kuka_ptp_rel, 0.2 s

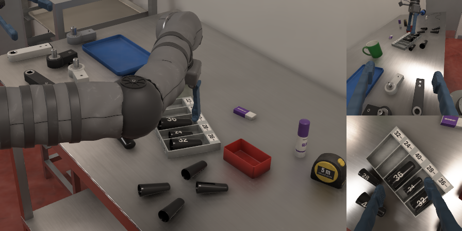R joints 85 21 -89 71 -114 83 -16, 665 -34 934, 15 28 -95, 67 -73 -11, 86. L joints -9 63 23 96 -80 88 -111, 479 427 1036, 45 -81 -37, -89 -36 -29, 124. Camera 38 -1047 1668, 44 72 -53, 85 -52 1

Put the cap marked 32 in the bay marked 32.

R: PTP_REL {A1 0.27, A2 0.79, A3 -0.25, A4 -2.17, A5 3.74, A6 1.90, A7 -11.78}
